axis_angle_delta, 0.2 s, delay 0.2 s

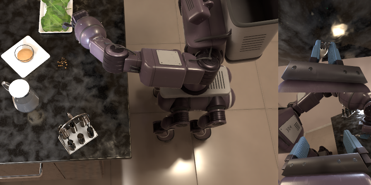R 448 -245 1160, -3 100 -7, 98 1 -21, 94. L 639 -79 946, -10 8 -99, -50 -87 -2, 23. Camera 528 898 2514, -8 -40 -91, -100 6 6

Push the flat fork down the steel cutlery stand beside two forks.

right position: 0.0 0.1 0.0; rotation: -0.71 0.69 -0.13 0.1
left position: -1.6 8.4 6.2; rotation: -0.08 -0.94 -0.32 10.3; gripper: 0.0
